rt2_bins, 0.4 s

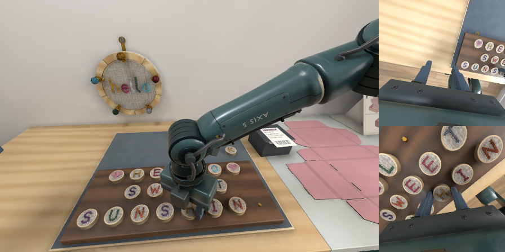R 327 -22 46, 3 -2 -100, -53 -85 0, 45. L 353 360 231, 14 0 -99, 0 -100 0, 50. Base. Camera 119 -6 412, 85 -6 -53, -7 -100 0

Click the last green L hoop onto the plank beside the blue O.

0 128 128 135 128 128 128 126 128 128 128 128 128 128 140 128 128 128
